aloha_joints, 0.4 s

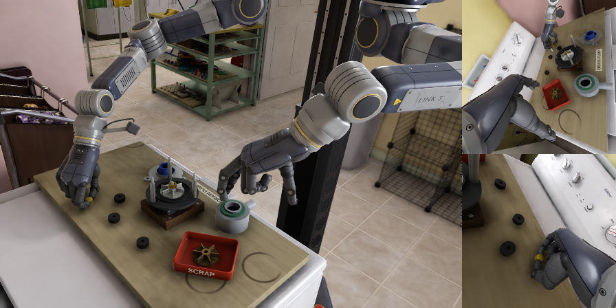R joints 32 67 -97 55 85 -36 -17, 637 -147 17, 0 0 -100, 80 60 0, 4, tips 18 33 106, 18 59 109, 7 44 67, -10 40 59, -21 40 54. L joints 68 86 -93 97 102 -53 -26, 493 235 193, 0 0 -100, -64 77 -1, 96, tips 15 12 123, 24 -105 125, 6 -107 126, -10 -41 66, -21 -40 59. Torso joints 723. Base. Camera 913 550 567, -64 -59 -49, -71 70 7
[1.183, 1.507, -1.616, 1.689, 1.774, -0.931, -0.459, 1.00, 0.015, 0.012, 0.123, 0.024, -0.105, 0.125, 0.006, -0.107, 0.126, -0.010, -0.041, 0.066, -0.021, -0.040, 0.059, 0.555, 1.174, -1.690, 0.954, 1.488, -0.621, -0.298, 0.04, 0.018, 0.033, 0.106, 0.018, 0.059, 0.109, 0.007, 0.044, 0.067, -0.010, 0.040, 0.059, -0.021, 0.040, 0.054, 0.723, 0.000, 0.000, 0.000]

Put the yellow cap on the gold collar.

[1.185, 1.506, -1.617, 1.690, 1.773, -0.930, -0.459, 1.00, 0.015, 0.012, 0.124, 0.024, -0.105, 0.124, 0.006, -0.107, 0.126, -0.010, -0.041, 0.066, -0.021, -0.040, 0.059, 0.602, 1.298, -1.740, 1.157, 1.390, -0.664, -0.017, 0.00, 0.018, 0.035, 0.105, 0.019, 0.053, 0.106, 0.007, 0.045, 0.063, -0.010, 0.042, 0.056, -0.022, 0.042, 0.051, 0.724, 0.000, 0.000, 0.000]
